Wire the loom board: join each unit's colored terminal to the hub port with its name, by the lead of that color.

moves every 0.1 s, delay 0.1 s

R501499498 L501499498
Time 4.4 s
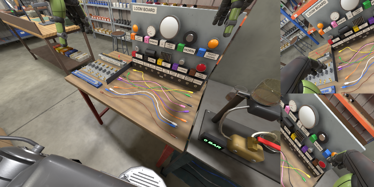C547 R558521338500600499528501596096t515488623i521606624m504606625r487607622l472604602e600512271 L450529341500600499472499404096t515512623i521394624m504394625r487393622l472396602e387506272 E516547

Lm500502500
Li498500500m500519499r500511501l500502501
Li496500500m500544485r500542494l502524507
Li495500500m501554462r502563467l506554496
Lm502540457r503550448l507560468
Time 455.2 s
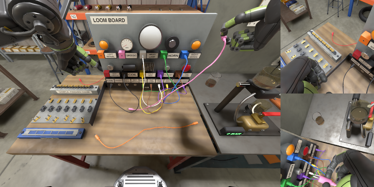C547 R561522338439553559570571508001t518535606i520556608m507546562r490543556l478542551e620520267 L453557337542586528588469463011t518471607i518435608m506456574r490460567l479461559e387525285 E500547

R507447505507499506500
R506446505507499506500e490483500
R505446503508499506500
R503446501509499506500
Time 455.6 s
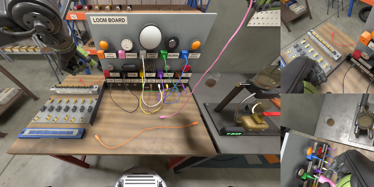C547 R564501340434543562564575516001t518535606i519556608m507546562r490543556l478542551e615513267 L453557337542586528588470463011t518471607i518435608m506456574r490460567l479461559e387525285 E500547

R499447499509499507500
R495446496509499508500
R488449490509499508500
R481455484509499507500
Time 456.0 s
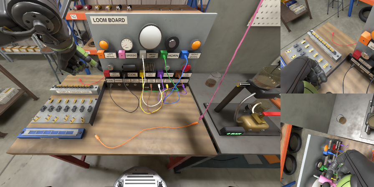C547 R563478340429527565555579527001t518535606i519556608m507546562r490543556l478542551e609505268 L453557337542586528588470463011t518471607i518435608m506456574r490460567l479461559e387525285 E500547

R475469480506499505500e490485493
R472482477503500502500t502511494i502489493r500500499
R472496476t501506497i501493496
R471508477i501493496e500500501
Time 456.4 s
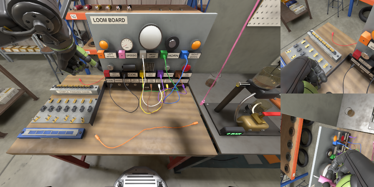C547 R552466331428519567551580533001t519535606i519556608m507546562r490543556l478542551e606500265 L453557337542586528588470463011t518471607i518435608m506456574r490460567l479461559e387525285 E500547

R475523482e508509502
R480536488t501507497e515515500
R487543493t501509496i502491495e518520499
R492546497500499500500t501511495i502490494e518522499
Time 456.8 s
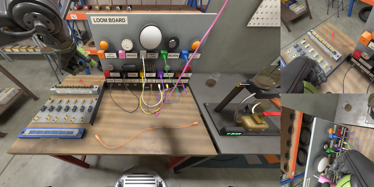C547 R542478325428518567551580533001t519535606i519556608m507546562r490543556l478542551e611506266 L453557337542586528588469463011t518471607i518435608m506456574r490460567l479461559e387525285 E500547

R492547498t501512494i502488493
R489547499499499500500t501514493i502487492
R486546498497499500500t502515492i503486490
R483545497494500500500i501485490
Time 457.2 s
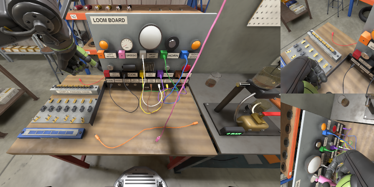C547 R538499325428519566550580533001t518535606i521556608m507546562r490543556l478542551e617514266 L453557337542586528588469463011t518471607i518435608m506456574r490460567l479461559e387525285 E500547

R482543495492500500500e501505505
R482543495492499500500t501511494i502489493e499503505
R482543496492499500500t501512494
R482543498492500500500t501513493i501487491
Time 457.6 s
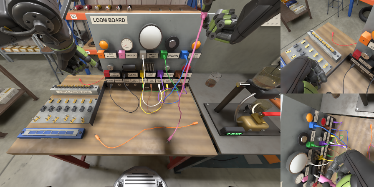C547 R531519323427525564550583524001t518535606i522556608m507546562r490543556l478542551e617516269 L453557337542586528588469463011t518471607i518435608m506456574r490460567l479461559e387525285 E500547

R481543505492500500500
R481541511492499500500t503511494i498489493
R479541513491499500500t502506497i500493496e487502522
R479541511492500500500t502507496
